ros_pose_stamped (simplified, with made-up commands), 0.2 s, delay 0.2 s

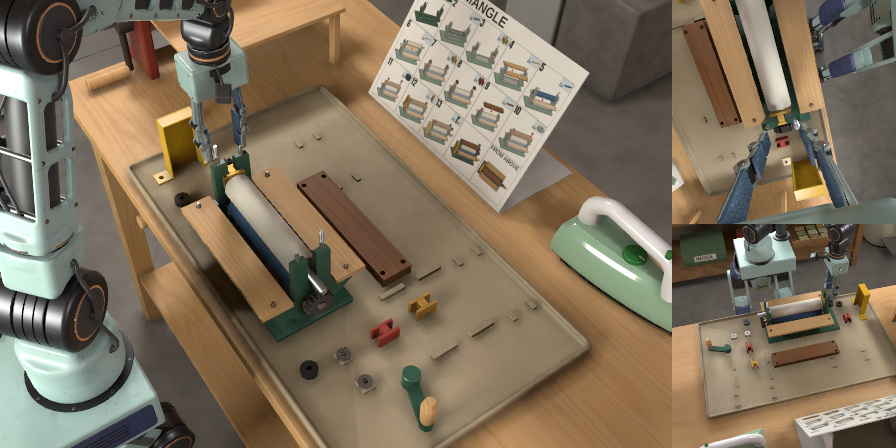R 392 232 195, 0 0 -100, -100 1 0, 50. Base. Camera -9 -695 1112, 37 55 -75, 83 -56 0
pose: {position: {x: 0.3925, y: 0.2316, z: 0.1954}, orientation: {x: -0.705, y: 0.709, z: -0.002, w: 0.001}}
gripper: {position: 0.0499}
base: {forward: 0.0000, left: 0.0000, turn_left: 0.000}

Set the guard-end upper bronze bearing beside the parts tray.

pose: {position: {x: 0.3911, y: 0.2313, z: 0.1914}, orientation: {x: -0.706, y: 0.708, z: -0.002, w: 0.000}}
base: {forward: -0.0001, left: 0.0001, turn_left: 0.000}
